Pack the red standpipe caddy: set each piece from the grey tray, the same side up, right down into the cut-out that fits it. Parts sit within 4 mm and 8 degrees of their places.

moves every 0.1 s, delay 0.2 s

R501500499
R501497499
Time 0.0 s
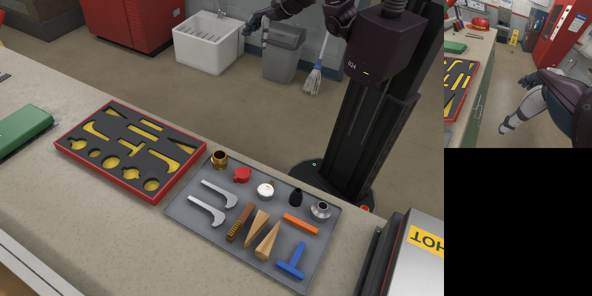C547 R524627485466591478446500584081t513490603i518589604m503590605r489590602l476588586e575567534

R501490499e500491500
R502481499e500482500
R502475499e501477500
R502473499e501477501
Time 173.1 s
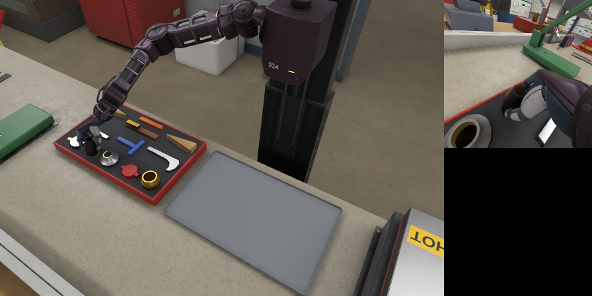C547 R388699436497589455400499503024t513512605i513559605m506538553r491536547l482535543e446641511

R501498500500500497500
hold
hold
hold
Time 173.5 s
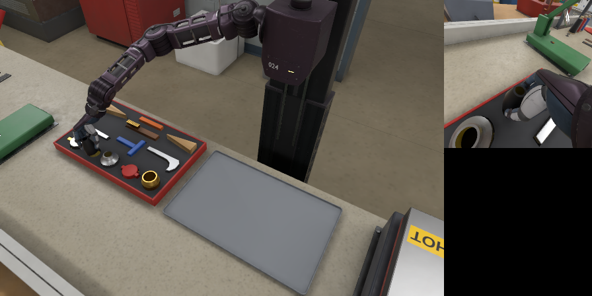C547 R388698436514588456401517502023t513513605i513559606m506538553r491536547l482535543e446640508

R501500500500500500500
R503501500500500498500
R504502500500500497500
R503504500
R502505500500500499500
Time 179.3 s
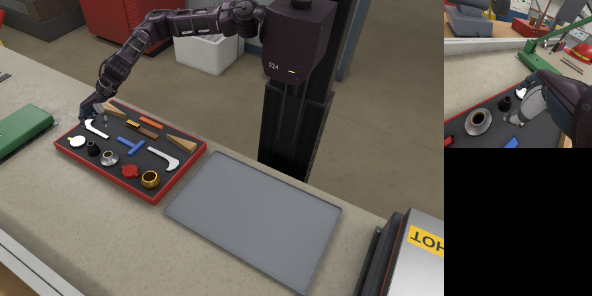C547 R399676441500593463400501504037t513505605i513573606m506537561r491534552l482533549e445633519

R519490508
R510495504r500500502
hold
hold
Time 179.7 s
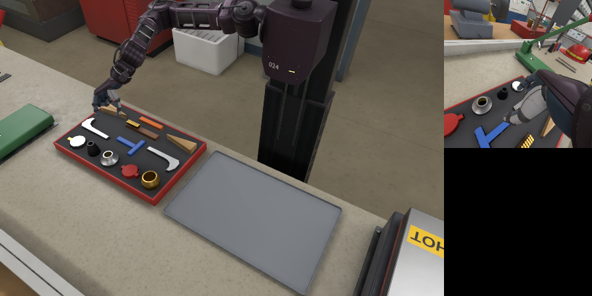C547 R409669446500593463400501504037t513505605i513573606m506537562r491534554l482532550e447628528

hold
hold
hold
hold
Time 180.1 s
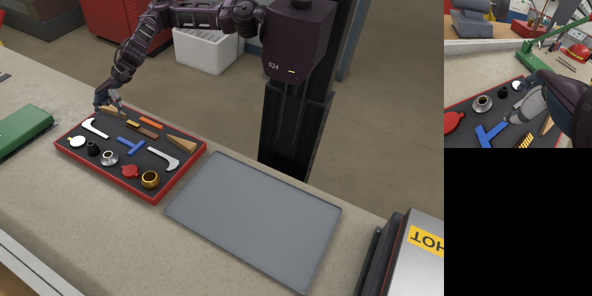C547 R409669447500593463400502504037t513506605i513573606m506537562r491534556l482532550e447627529

hold
hold
hold
hold
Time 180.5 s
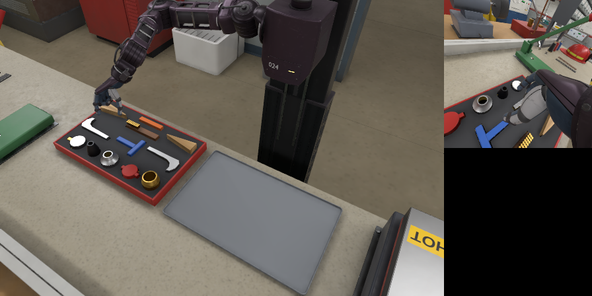C547 R409669447500593464400502504037t513506605i513573606m506537562r491534556l482532550e447627529

done
